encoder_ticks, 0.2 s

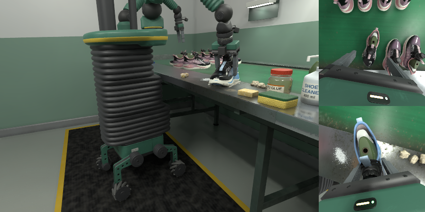R joints 105 59 33 94 -18 39 -90, 210 -636 846, 28 11 -95, 34 -94 -1, 69. L joints 10 41 3 80 3 52 -30, 609 252 999, 14 -5 -99, -35 -94 0, 110. Torso joints 670. Base. Camera -553 -1301 989, 48 82 -30, 86 -51 -4
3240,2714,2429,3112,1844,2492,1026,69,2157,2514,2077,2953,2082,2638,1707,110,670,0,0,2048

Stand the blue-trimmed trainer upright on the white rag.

3237,2721,2424,3112,1842,2484,1027,59,2156,2514,2077,2953,2082,2638,1708,110,670,0,0,2048
